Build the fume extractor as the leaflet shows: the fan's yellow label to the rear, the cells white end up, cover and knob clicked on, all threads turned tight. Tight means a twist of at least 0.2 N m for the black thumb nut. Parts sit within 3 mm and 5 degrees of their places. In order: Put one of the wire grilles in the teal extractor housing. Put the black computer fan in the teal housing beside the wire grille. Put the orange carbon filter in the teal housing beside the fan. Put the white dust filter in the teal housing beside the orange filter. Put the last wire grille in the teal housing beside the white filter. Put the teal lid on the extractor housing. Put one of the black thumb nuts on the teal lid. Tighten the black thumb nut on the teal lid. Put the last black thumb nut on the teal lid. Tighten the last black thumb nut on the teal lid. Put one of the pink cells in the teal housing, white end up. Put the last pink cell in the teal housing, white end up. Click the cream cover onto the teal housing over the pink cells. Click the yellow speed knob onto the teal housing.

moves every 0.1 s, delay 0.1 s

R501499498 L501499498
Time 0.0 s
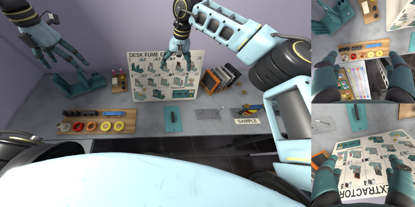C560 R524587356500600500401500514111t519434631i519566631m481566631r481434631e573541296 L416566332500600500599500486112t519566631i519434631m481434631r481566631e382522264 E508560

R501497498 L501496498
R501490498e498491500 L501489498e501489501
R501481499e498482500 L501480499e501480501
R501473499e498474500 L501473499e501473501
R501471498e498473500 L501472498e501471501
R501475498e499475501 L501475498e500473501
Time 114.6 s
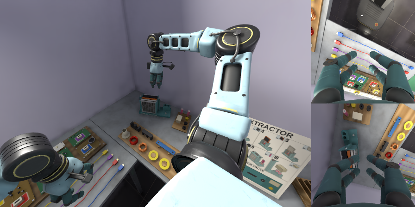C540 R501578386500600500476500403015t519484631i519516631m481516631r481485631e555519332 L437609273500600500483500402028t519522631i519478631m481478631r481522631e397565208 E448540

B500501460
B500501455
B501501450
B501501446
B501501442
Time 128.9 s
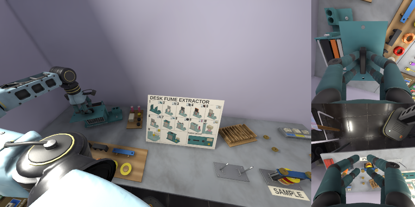C542 R657577235500600500402500521015t519484631i519516631m481516631r481485631e605518178 L400607354500600502525502403008t519511630i519488631m481488631r481512630e388546278 E536542

hold
L496499500
hold
hold
hold
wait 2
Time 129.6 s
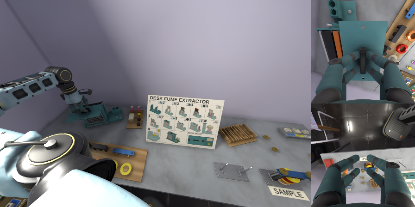C542 R657577235500600500402500521015t519484631i519516631m481516631r481485631e605518178 L396607355499600502528503404008t519511630i519488631m481488631r481512630e388546278 E536542

L500499498
hold
L500499498
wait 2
L498498508
L496497519
L493495533499500500500i500531481
L490495543
L490498545
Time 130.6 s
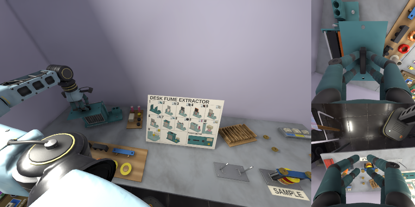C542 R657577235500600500402500521015t519484631i519516631m481516631r481485631e605518178 L395606360499600502528502404008t519511630i519488631m481488631r481512630e389547283 E536542

L491502542
L494507530
L496511518
L498509508
hold
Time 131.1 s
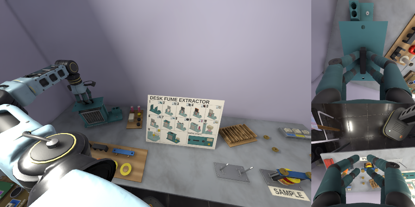C542 R657577234500600500402500520015t519484631i519516631m481516631r481485631e605518178 L392608375499600501528501404008t519511630i519488631m481488631r481512630e394550297 E536542

hold
hold
hold
L499500499501500501500
L499501499
L499503499
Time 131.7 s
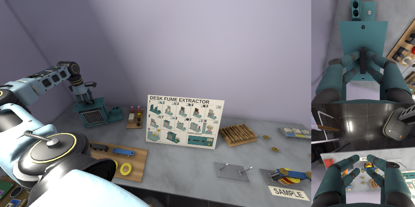C542 R657577234500600500402500521015t519484631i519516631m481516631r481485631e605518178 L391609376499600501528502404008t519511630i519488631m481488631r481512630e394550298 E536542

L499504499501499500500
L500506499
L500506499
L500506499500500500500
L500506499
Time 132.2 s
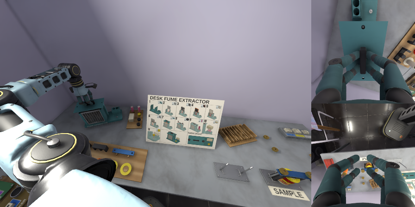C542 R657577234500600500402500521015t519484631i519516631m481516631r481485631e605518178 L391612376498600502528503404008t519511630i519488631m481488631r481512630e394550298 E536542

L500506499
L500506498
L500505498
L500505498
hold
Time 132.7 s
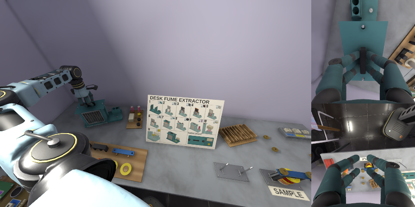C542 R657577234500600500402500521015t519484631i519516631m481516631r481485631e605518178 L391614376498600502528503404008t519511630i519488631m481488631r481512630e394551299 E536542

hold
L500500499
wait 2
Lt500491496i500517492m500516492r500485493
Lt500501500i500501500m500499500r500499500
Lt500502500i500498500m500498500r500502500
Lt500504500i500496500m500496500r500504500
Lt500508500i500492500m500492500r500508500
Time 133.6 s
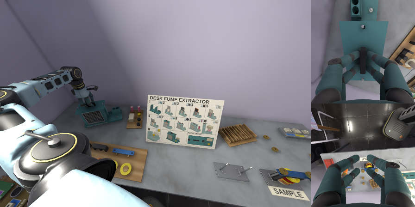C542 R657577234500600500402500521015t519484631i519516631m481516631r481485631e605518178 L391615376498600502528503404012t519514630i519486631m481485631r481514631e394551299 E536542

Lt500509500i500491500m500491500r500509500
Lt500506500i500494500m500494500r500506500
Lm500498500
Lt500500501
hold
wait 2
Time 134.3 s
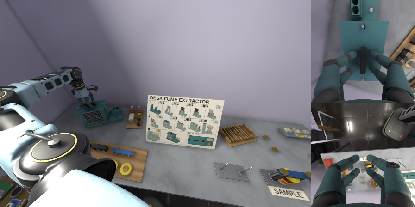C542 R657577234500600500402500521015t519484631i519516631m481516631r481485631e605518178 L391616376498600502528503404028t519522631i519478631m481478631r481522631e394551299 E536542

hold
L502488498
L505477498500499500500t500494500i500505500m500505500r500496501
L515470496500496500500
L527470494500492500500t500494499i500505500r500496500
L543479492500484499500t500496500i500505500m500505500r500495500
L557490490500476499500t500496499i500504499m500504499r500495499e500502501
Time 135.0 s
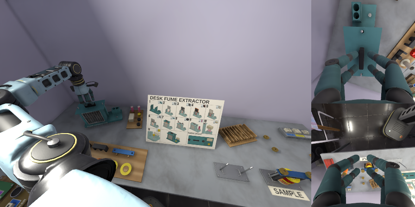C542 R657577234500600500402500521015t519484631i519516631m481516631r481485631e605518178 L395608376498600502532503405019t519516631i519482631m481482631r481519631e394550298 E536542

L565503489500469498500t500490497i500514495m500514495r500485495e502503505
L569512488500463498500t500496498i500506498m500505498r500494498e504504509
L570518488500459498500t500502501i500499501m500499501r500501501e506506513
L570521487500457498500
L569522488500457498500
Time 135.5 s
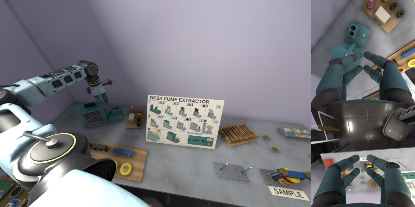C542 R657577234500600500402500521015t519484631i519516631m481516631r481485631e605518178 L418607372498600502564503423002t519509629i519491629m481491628r481508629e394551299 E536542

L569522488500457498500i500498501
L569525488499458498500
L568529488499461498500
L565537488500466499500
L560544489500472499500
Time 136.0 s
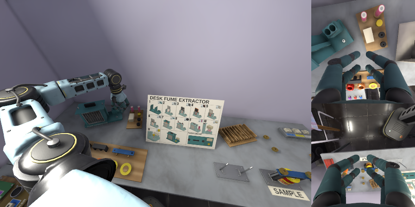C542 R657577234500600500402500521015t519484631i519516631m481516631r481485631e605518178 L449618368499600501598501478012t519514631i519486631m481486631r481514631e400554309 E536542

L548551490500480499500
L535553493500487499500
L521546495
L510536497
L503521498501499499500
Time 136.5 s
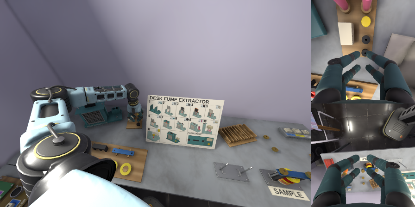C542 R657577234500600500402500520015t519484631i519516631m481516631r481485631e605518178 L468638364499600500600501506012t519514631i519486631m481486631r481514631e410561319 E536542

hold
L499503499
hold
hold
hold
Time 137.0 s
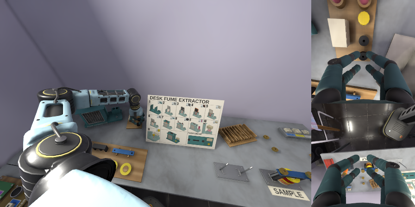C542 R657577234500600500402500521015t519484631i519516631m481516631r481485631e605518178 L469643364500600500600500507012t519514631i519486631m481486631r481514631e411563320 E536542

hold
hold
L499499500
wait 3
L500508498t500502500i500498500m500498500r500502500
L500517498
L500521498499500499500i500499500
L500519499t500495500i500505500m500505500r500495500
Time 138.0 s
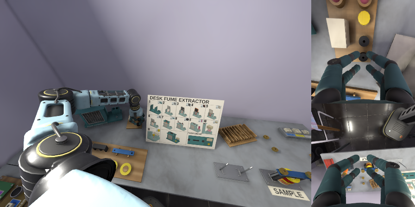C542 R657577234500600500402500521015t519484631i519516631m481516631r481485631e605518178 L469645364500600500600500507014t519515631i519485631m481485631r481515631e412563320 E536542

L499513499m500505500
Lt500494500i500505500
Lt500494500i500505500m500505500r500495500
Lt500494500i500505500m500505500r500495500
Li500505500r500495500
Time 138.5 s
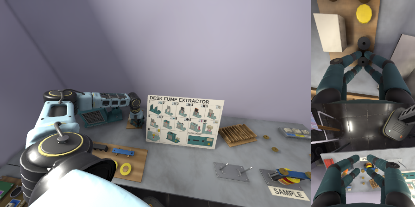C542 R657577234500600500402500521015t519484631i519516631m481516631r481485631e605518178 L469651364501600499600499507003t519509631i519490631m481489631r481510631e413565321 E536542

Li500505500m500505500r500500499
Lt500496498i500506498m500505498r500494498
Lt500492496i500511495m500510495r500489495
Lt500491496i500512494m500510495r500487495
hold
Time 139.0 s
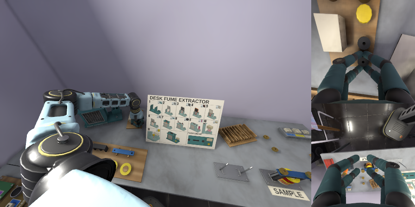C542 R657577234500600500402500521015t519484631i519516631m481516631r481485631e605518178 L469651364501600499600499507000t519505631i519493632m481494631r481507631e413565321 E536542

hold
hold
Li500511495
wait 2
L499489499
L497477499
L492460500501498500500
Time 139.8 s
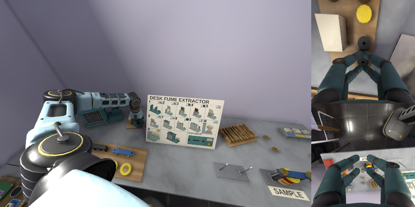C542 R657577234500600500402500521015t519484631i519516631m481516631r481485631e605518178 L469649364501600499600499507000t519505631i519493632m481494631r481506631e413565321 E536542

L486448500500497500500
L474441501500494500500
L463439502500490500500
L452444503500485501500
L444451503499480501500
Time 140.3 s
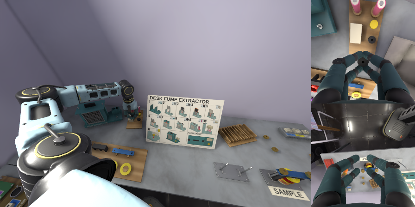C542 R657577234500600500402500521015t519484631i519516631m481516631r481485631e605518178 L460628365501600501599499515000t519505631i519493632m481494631r481506631e405558315 E536542

L437459504499475501500e476485469
L433466504499470500500e479489469
L431473504499466500500
L430478504500464500500
L430482504500462501500
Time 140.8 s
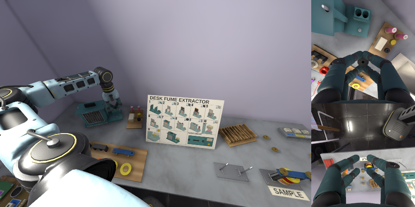C542 R657577234500600500402500521015t519484631i519516631m481516631r481485631e605518178 L434613367501600500586500551000t519505631i519493632m481494631r481506631e396551302 E536542

L430483504500462501500
L430484504500462501500
L429484504500463501500
L428484505500464501500
L428485505500466501500
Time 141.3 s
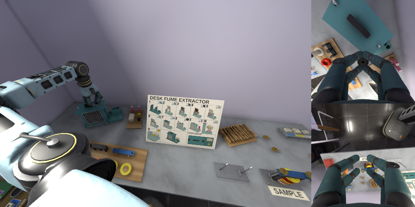C542 R657577234500600500402500521015t519484631i519516631m481516631r481485631e605518178 L406606369500600500548500588000t519505631i519493632m481494631r481506631e392549294 E536542

L429490504500470501500e501504503
L433497504500475501500
L444509503500482501500
L458519502500488501500
L473524501501493502500
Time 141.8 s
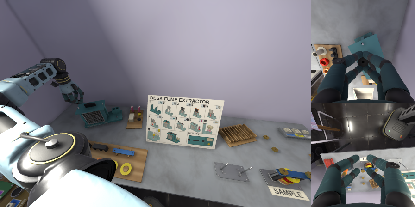C542 R657577234500600500402500521015t519484631i519516631m481516631r481485631e605518178 L381604371501600499514500599000t519505631i519493632m481494631r481506631e393550295 E536542

L485523500
L493516499
L498508499
hold
L500500499500500500500
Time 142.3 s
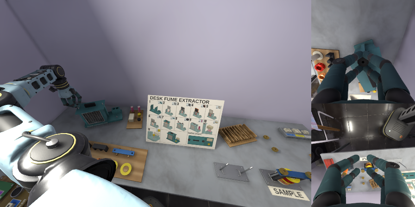C542 R657577234500600500402500521015t519484631i519516631m481516631r481485631e605518178 L373612371500600500508500600000t519505631i519493632m481494631r481506631e393551297 E536542

hold
L500499499
hold
L501500500
L501501500
L502503500
L501504500500500499500
L501505499
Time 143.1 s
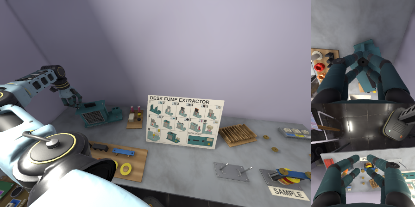C542 R657577234500600500402500521015t519484631i519516631m481516631r481485631e605518178 L374613371500600500508500600000t519505631i519493632m481494631r481506631e393551298 E536542

L500505499
L500506499
L500507499
Lr500493497
hold
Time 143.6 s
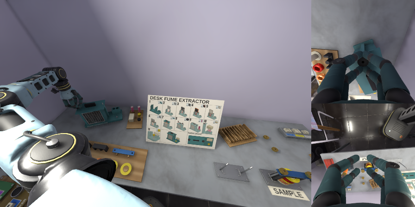C542 R657577235500600500402500521015t519484631i519516631m481516631r481485631e605518178 L374615372500600500508500600000t519505631i519493632m481496630r481503630e394551299 E536542

L501501499
hold
hold
L500500499500525500500t499494497i500511494m500509496r500491495
L500499499500549500500t499490495i500517491m500515492r500485492
L500499499500569500500i500518490m500516491r500484490
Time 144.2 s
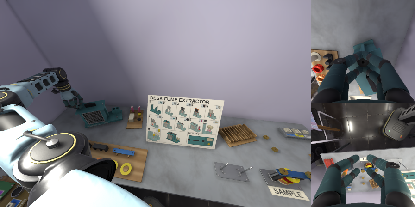C542 R657577235500600500402500521015t519484631i519516631m481516631r481485631e605518178 L374616372500600500513500599000t519502630i519495631m481496630r481503630e394551299 E536542

L500499499501576500500t499490495
L500499499501578500500
L500499499500578500500
L500499499500578500500r500484491
L500499500500579500500
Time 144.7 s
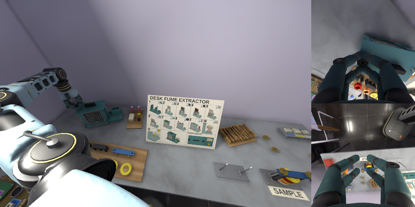C542 R657577235500600500402500521015t519484631i519516631m481516631r481485631e605518178 L374616372500600500591500541000t519501630i519495631m481497629r481503630e394551298 E536542

L500499500500579499500e500505500
L500499500500579500500
L500499500500578500500
L500499500500578500500r500483491
L500499500500579499500
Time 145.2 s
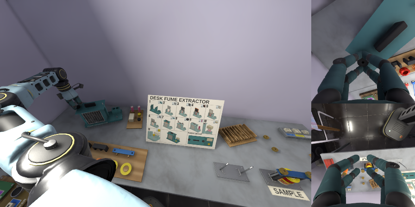C542 R657577235500600500402500521015t519484631i519516631m481516631r481485631e605518178 L374616372500600500577500436000t519501630i519495631m481497629r481504630e394552298 E536542

L500499500500579499500m500515492
L500499499500579500500t499491495i500518490r500483491
L500499499500579500500m500514493
L500499499500578500500r500483491
L500499499500578500500
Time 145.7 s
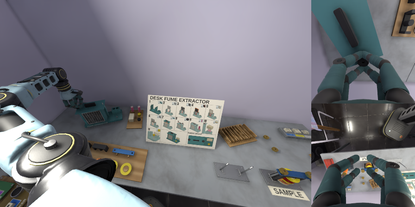C542 R657577235500600500402500521015t519484631i519516631m481516631r481485631e605518178 L374616371500600500477500403000t519501630i519494631m481498629r481505631e394552298 E536542

L500499499500578500500
L500499499500579500500
L500499499500579500500e499504501
L500499499500579500500
L500499499500579500500
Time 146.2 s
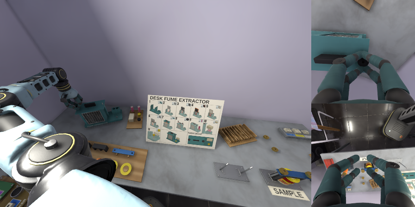C542 R657577235500600500402500521015t519484631i519516631m481516631r481485631e605518178 L374616372500600500403500477000t519501630i519494631m481498629r481505631e394552298 E536542

L500499499500578500500
L500499499500578500500t499496497i500512493m500508495r500489493
L500499499500574500500t499506500i500501498m500497499r500500498
L500499499500554500500t499512502i500493500m500489502r500508501
L500498499500531500500t499513502i500490501m500488502r500511501
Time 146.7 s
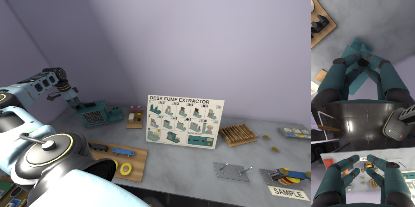C542 R657577235500600500402500521015t519484631i519516631m481516631r481485631e605518178 L374616371500600500428500569000t519501629i519495631m481498629r481504630e393553298 E536542

L500498499t499512502i500490501m500487503r500512502
Lt500507501i500492501m500490502r500507501
Lt500501500i500497500m500497500r500502500
Li500501500m500501500r500499500
L500499499500486500500t500498500
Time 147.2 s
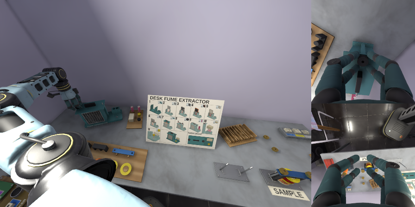C542 R657577234500600500402500521015t519484631i519516631m481516631r481485631e605518178 L374615372500600500458500591016t518516631i519484631m481484632r481515631e393553298 E536542

L500499499500463500500
L500498499500441500500
L500499499500429500500
L500499499500424500500e500502499
L500499499500422500500
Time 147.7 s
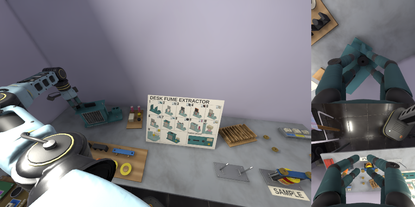C542 R657577234500600500402500521015t519484631i519516631m481516631r481485631e605518178 L374615372500600500418500557012t518514631i519486631m481486631r481514631e394552298 E536542

L500499499500422500500
L500499498500422500500
L500499499500422500500
L500499499500422500500
L500499499500421500500
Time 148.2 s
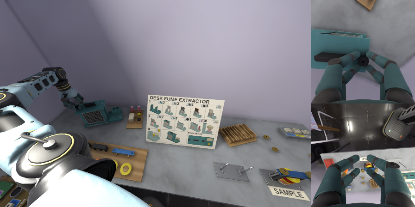C542 R657577234500600500402500521015t519484631i519516631m481516631r481485631e605518178 L374615372500600500412500453012t518514631i519486631m481486631r481514631e394552298 E536542

L500500498500421500500
L500499498500422500500
L500499499500422500500e500502500
L500499499500422500500
L500499499500421500500
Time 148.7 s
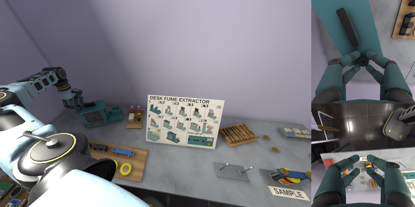C542 R657577234500600500402500521015t519484631i519516631m481516631r481485631e605518178 L374615371500600500492500400012t518514631i519486631m481486631r481514631e394551298 E536542

L500499499500421501500
L500499499500422501500
L500499499500422500500
L500499499501422500500
L500500498501422500500
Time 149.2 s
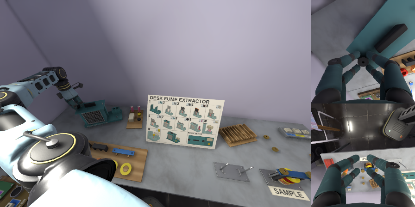C542 R657577234500600500402500521015t519484631i519516631m481516631r481485631e605518178 L374615372500600499591500458012t518514631i519486631m481486631r481514631e394551299 E536542

L500500498500422500500
L500499498500421500500e499502499
L500499499500421500500
L500499499500422500500t500495500i500505500m500506500r500495500
L500501499500422500500
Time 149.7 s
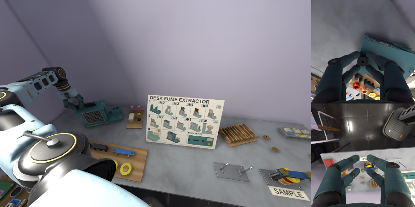C542 R657577234500600500402500521015t519484631i519516631m481516631r481485631e605518178 L374615371501600500585500553012t518514631i519486631m481486631r481514631e394551298 E536542

L500501499500435500500t500494500i500506500m500506500r500495500
L500500499500458501500t500494500i500506500m500506500r500495500
Lt500494500i500500499m500505500r500495500
Lt500498499i500503499m500504498r500497499
Lt500494496i500510495m500511494r500491495
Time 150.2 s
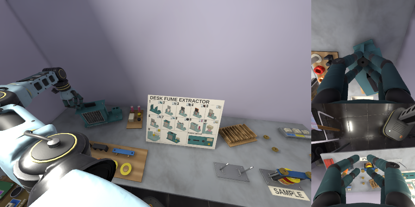C542 R657577234500600500402500521015t519484631i519516631m481516631r481485631e605518178 L374615372500600500510500599000t518507632i519492631m481492632r481508631e394551298 E536542

Lt500492495i500515493m500515492r500487493
L500499499500504499500m500514493
L500499499500525499500t500492496m500514493
L500499499500548500500
L500499499500566500500
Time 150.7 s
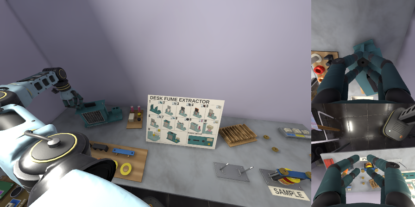C542 R657577234500600500402500521015t519484631i519516631m481516631r481485631e605518178 L374616372500600500516500599000t519505630i519493630m481494631r481506630e394551298 E536542

L500498499500574500500t500492496i500515493m500515492r500486493
L500498499500577500500t500491496i500517492m500517492r500484492
L500499499501578500500t500489495i500519490m500518490r500483491
L500499499501579500500
L500499499500579499500e500503499
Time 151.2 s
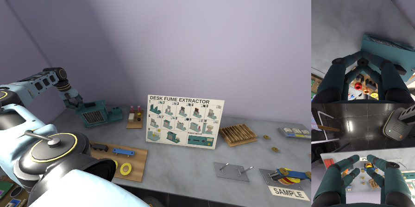C542 R657577235500600500402500521015t519484631i519516631m481516631r481485631e605518178 L374616372500600499592500540000t519505630i519494630m481495631r481506630e394551298 E536542

L500499499500579500500
L500499500500579500500
L500498499500578500500
L500498499500578500500
L500499499500578500500
